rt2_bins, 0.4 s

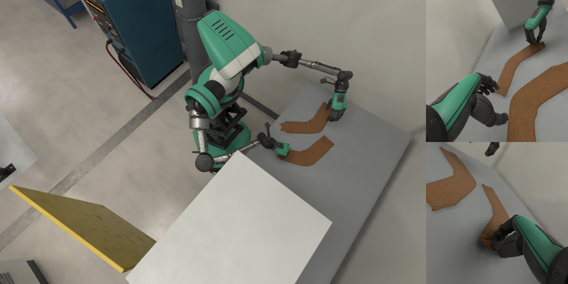R 521 -43 831, 13 8 -99, 83 53 16, 0, tips 16 44 122, 22 55 126, 5 53 126, -13 47 122, -28 49 109. L 603 275 933, 5 -9 -100, -56 82 -10, 60, tips 15 -9 124, 21 -84 125, 4 -84 125, -13 -85 122, -28 -87 110. Base. Camera 539 -602 1993, -30 28 -91, 76 65 -5

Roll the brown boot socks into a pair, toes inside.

0 122 121 128 128 127 129 255 128 128 128 128 128 128 128 128 128 128 128 128 128 128 128 134 128 121 130 128 127 95 128 128 128 128 128 128 128 128 128 128 128 128 128 128 128 128 128 128
